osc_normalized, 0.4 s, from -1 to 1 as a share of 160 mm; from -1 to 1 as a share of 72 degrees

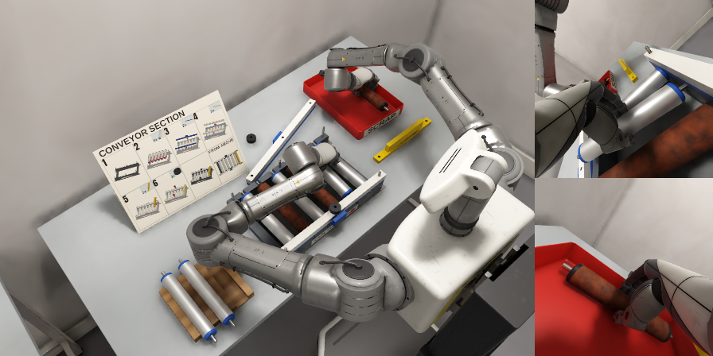R 726 -471 30, -1 -34 -94, -2 -94 34, 33, tips 14 25 134, 24 74 135, 6 74 134, -11 74 131. L 514 -78 75, 17 -12 -98, -2 99 -12, 33, tips 14 -24 134, 25 -73 135, 7 -73 135, -12 -74 131. Base. Camera -102 595 1303, 47 -34 -82, -62 -79 -3

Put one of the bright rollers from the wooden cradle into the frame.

[0.000, 0.000, 0.000, 0.000, 0.000, 0.000, 0.65, -0.006, 0.000, 0.000, 0.000, 0.000, 0.000, 0.000, 0.000, 0.000, 0.000, 0.000, 0.000, -0.030, -0.007, -0.006, -0.001, 0.004, -0.003, 0.66, 0.000, 0.000, 0.000, 0.000, 0.000, 0.000, 0.000, 0.000, 0.000, 0.000, 0.000, 0.000, 0.000, 0.000, 0.000]
